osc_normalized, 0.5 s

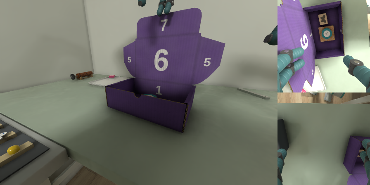R 386 -18 974, -4 17 -98, -41 90 17, 126, tips 0 -75 145, 12 74 147, -12 73 147. L 408 267 1077, 2 4 -100, -100 -4 -3, 68, tips 0 43 146, 12 -42 147, -12 -42 147. Base. Head 46 20. Camera 162 67 963, 65 67 -34, 72 -70 0

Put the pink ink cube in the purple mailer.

[0.000, 0.000, 0.000, 0.000, 0.000, 0.000, -1.00, 0.000, 0.000, 0.000, 0.000, 0.000, 0.000, 0.000, 0.000, 0.000, -0.091, 0.750, -0.015, 0.052, -0.013, -0.258, -0.08, 0.000, 0.000, 0.000, 0.000, 0.000, 0.000, 0.000, 0.000, 0.000, 0.000, 0.000, 0.000, 0.000, 0.000]
